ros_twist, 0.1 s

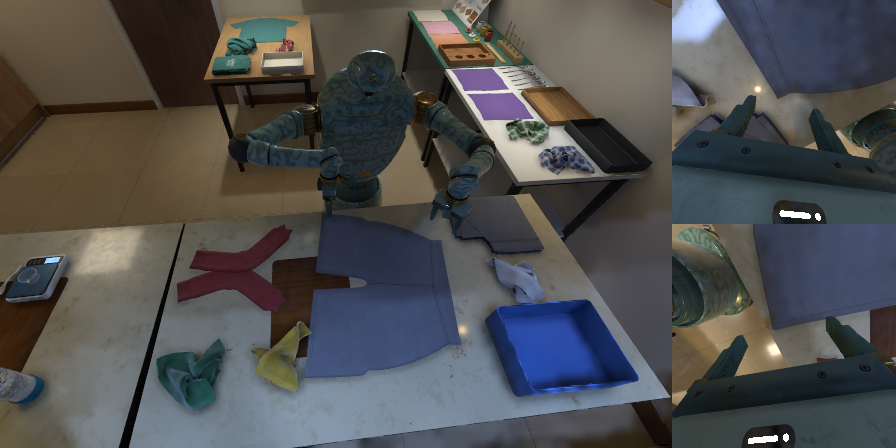R 406 -194 111, 0 -1 -100, 98 -22 1, 110. L 617 169 163, 0 0 -100, -82 -58 0, 75. Base. Camera 1180 -302 981, -60 10 -79, 17 98 -1

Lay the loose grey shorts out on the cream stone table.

right_twist: {linear: {x: 0.000, y: 0.000, z: 0.000}, angular: {x: 0.00, y: 0.00, z: 0.00}}
right_gripper: {position: 0.110}
left_twist: {linear: {x: 0.002, y: 0.005, z: -0.052}, angular: {x: 0.00, y: 0.02, z: -0.65}}
left_gripper: {position: 0.071}
cmd_vel: {linear: {x: 0.000, y: 0.000}, angular: {z: 0.00}}
